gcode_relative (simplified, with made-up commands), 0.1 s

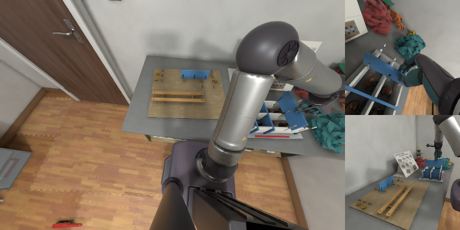R 360 -416 173, 3 -1 -100, 13 -99 1, 3, tips 15 39 124, 24 57 125, 6 57 124, -10 43 56, -22 42 51. Base. Camera 4 162 671, 44 6 -90, 14 -99 0

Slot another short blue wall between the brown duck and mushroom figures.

G91 G1 X-0.6 Y0.6 Z-5.8 A0.0 B0.0 C0.0 S0.2
